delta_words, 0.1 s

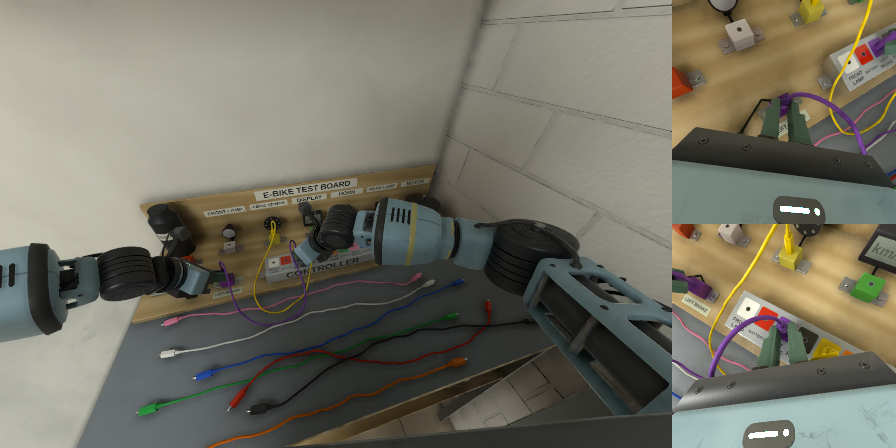R -100 459 420, -52 78 35, 56 0 83, 12. L -296 468 355, 28 78 57, 91 -3 -41, 12. Base. Head -4 40. Camera 523, 0 64 77, 100 0 0

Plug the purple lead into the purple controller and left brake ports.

R left 1 away 1 tipaway 0 close 12 L away 1 tipnear 1 close 12 B500500500 E500499
